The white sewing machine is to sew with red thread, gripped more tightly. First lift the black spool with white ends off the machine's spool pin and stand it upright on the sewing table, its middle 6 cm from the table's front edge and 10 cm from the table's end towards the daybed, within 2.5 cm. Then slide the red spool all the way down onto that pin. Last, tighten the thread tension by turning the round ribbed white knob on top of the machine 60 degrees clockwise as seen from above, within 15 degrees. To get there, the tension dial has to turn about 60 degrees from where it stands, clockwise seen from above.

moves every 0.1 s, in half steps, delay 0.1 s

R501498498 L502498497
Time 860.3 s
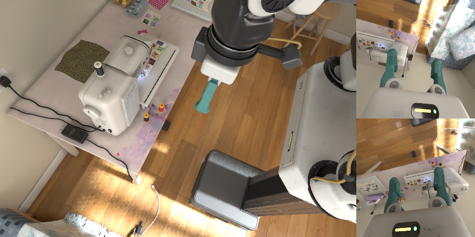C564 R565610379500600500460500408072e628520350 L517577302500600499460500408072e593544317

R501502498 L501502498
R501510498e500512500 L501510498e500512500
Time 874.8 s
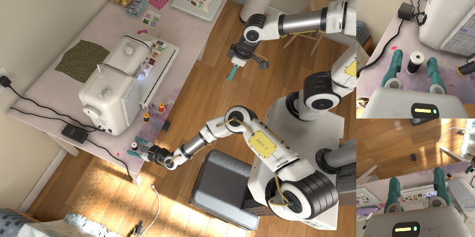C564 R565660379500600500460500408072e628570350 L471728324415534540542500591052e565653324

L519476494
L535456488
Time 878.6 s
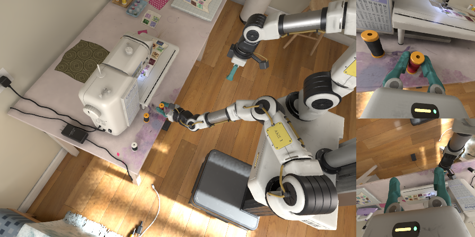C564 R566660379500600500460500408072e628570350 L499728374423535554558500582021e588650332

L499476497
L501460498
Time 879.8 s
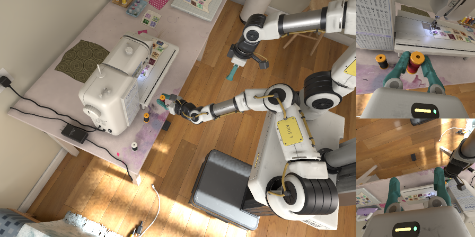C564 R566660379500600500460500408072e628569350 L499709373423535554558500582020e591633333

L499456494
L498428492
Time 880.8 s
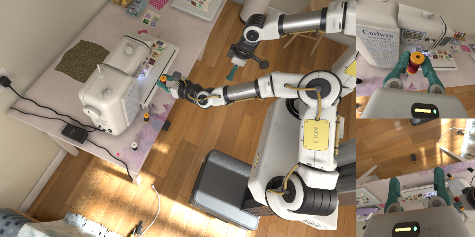C564 R565660379500600500460500408072e628570350 L497664370423534554557500582020e595597320

L475392490
L457400492500498500500
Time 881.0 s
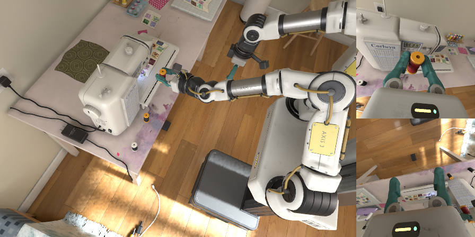C564 R566660379500600500460500408072e628570350 L495653369423534554557500582020e594591315

L439412494
L420430496
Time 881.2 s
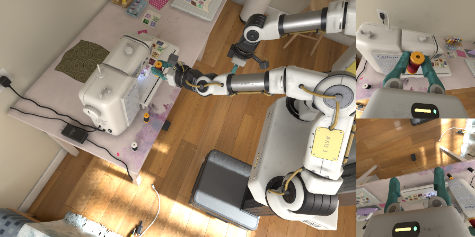C564 R566660379500600500460500408072e628570350 L487642369422535553556500583020e590587311

L407448497
L398470500
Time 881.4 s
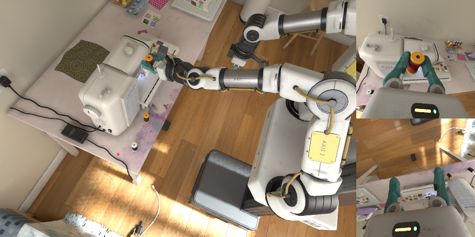C564 R565660379500600500460500408072e628570350 L480639369422535553556500583020e583587308

L394484502
L393494503
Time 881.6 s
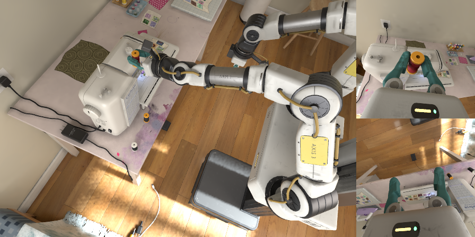C564 R565660379500600500460500408072e628570350 L466637369422535553556500583021e573589307

L394500502499500502500
L401508502
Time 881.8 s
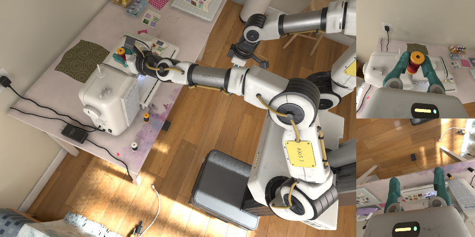C564 R565660379500600500460500408072e628570350 L458637370422535552556501583021e562594304

L411512502
L431516498
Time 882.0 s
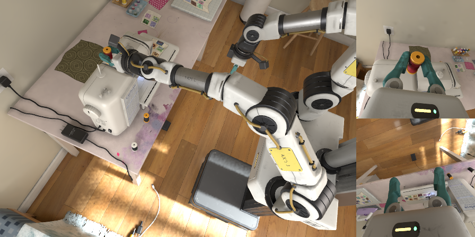C564 R565660379500600500460500408072e629570350 L446638370422535552556501583021e552600300

L455518495
L481514499
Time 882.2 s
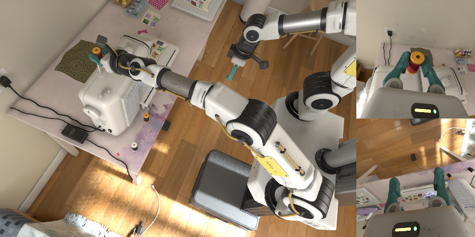C564 R565660379500600500460500408072e629570350 L443640370422535552556501583021e546606298

L497506501
hold
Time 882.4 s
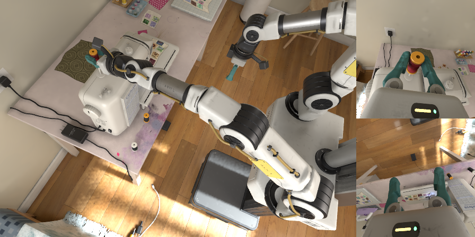C564 R565660379500600500460500408072e629570350 L442641370422535552556501583020e545607297

L503500499503500499500
L503500499
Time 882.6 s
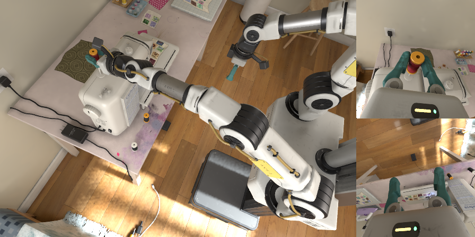C564 R566660379500600500460500408072e629570350 L442641370422534553556500583020e545607297

hold
hold
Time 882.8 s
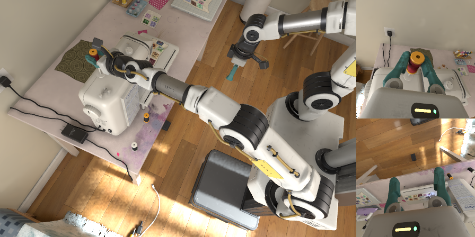C564 R565660379500600500460500408072e629570350 L442641370422534553556500583020e545608298

L503504499
L504510501
L504514501
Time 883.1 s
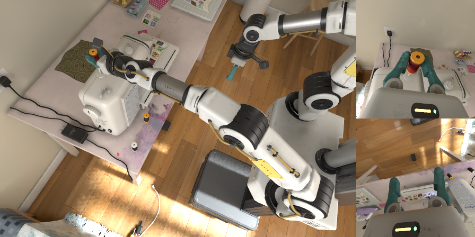C564 R565660379500600500460500408072e629570350 L442641370422534553556500583020e545608298

L504514501
L503512499
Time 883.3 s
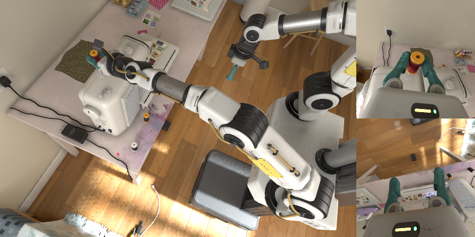C564 R565660379500600500460500408072e629570350 L442643370422534553556500583020e545608299

L502510497
hold
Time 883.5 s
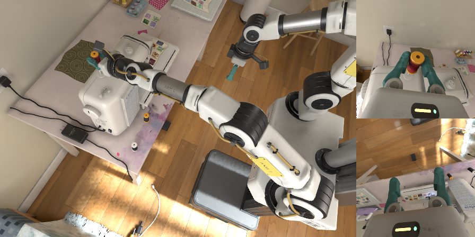C564 R565660379500600500460500408072e629570350 L442645370422534553556500583020e546609300

L503500499
L503498499
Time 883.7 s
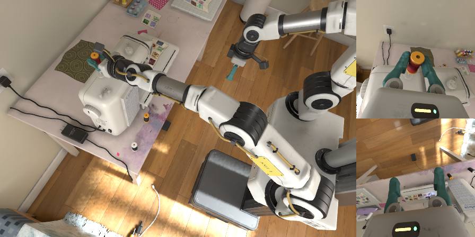C564 R565660379500600500460500408072e629570350 L442645370422534553556500583020e546609300

hold
hold
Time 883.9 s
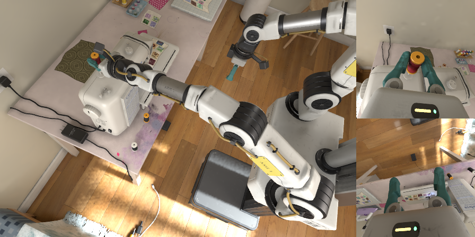C564 R565660379500600500460500408072e629570350 L442645371422534553556500583020e546609300

L504510498
L504524498
L503534499
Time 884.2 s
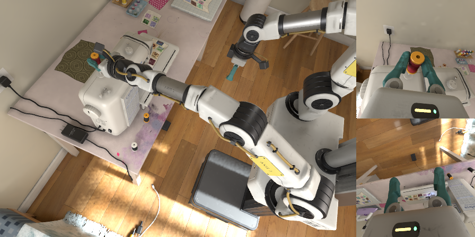C564 R565660379500600500460500408072e629570350 L442647371422534553556500583020e546610301

L501536498
L502534497
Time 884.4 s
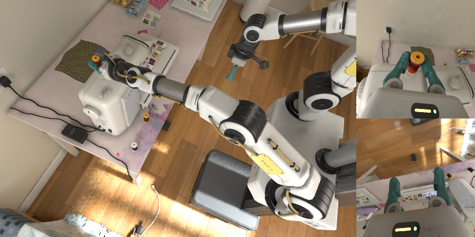C564 R565660379500600500460500408072e629570350 L442651371422534553556500583020e546612303

L504528498
L504522498
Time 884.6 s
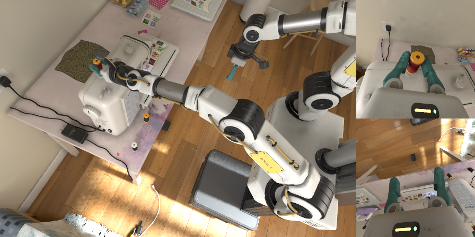C564 R565660379500600500460500408072e629570350 L442654370422534553556500583020e547613304

L501514498
L502506497
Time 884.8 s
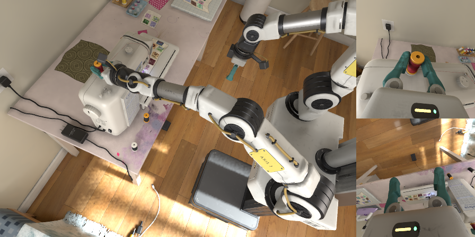C564 R565660379500600500460500408072e629570350 L442656371422534553556500583020e547614305

hold
hold
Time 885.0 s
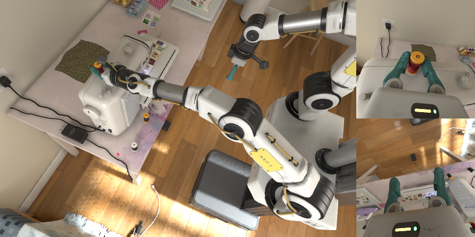C564 R565660379500600500460500408072e629570350 L442657370422534553556500583020e547614305

hold
hold
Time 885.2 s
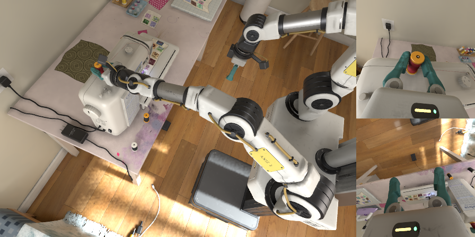C564 R565660379500600500460500408072e629570350 L442657370422534553556500583020e547614305

hold
L504500498
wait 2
L506500499500500500524
hold
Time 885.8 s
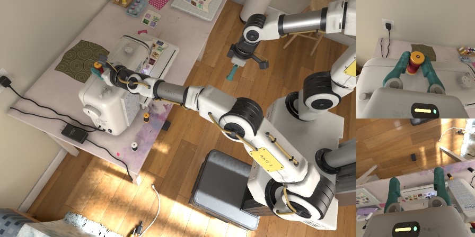C564 R565660379500600500460500408072e629570350 L442657370422534553556500583020e547614306

hold
hold
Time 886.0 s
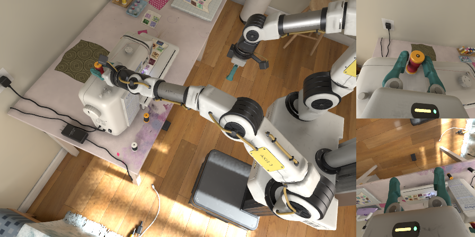C564 R565660379500600500460500408072e629570350 L442657371422534553556500583045e548614306

L502496497
L508486491
